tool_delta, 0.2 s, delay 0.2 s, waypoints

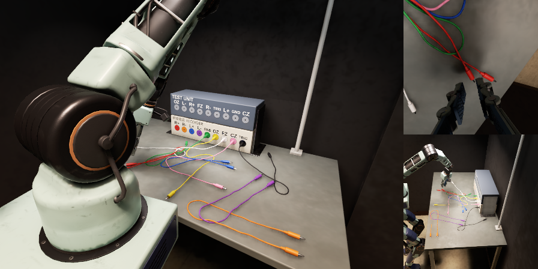R -255 365 715, -34 94 -5, 12 -1 -99, 23. Base. Camera 444, 1 39 92, 100 -3 0

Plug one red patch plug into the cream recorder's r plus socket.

R486502524496500490495 B500500500
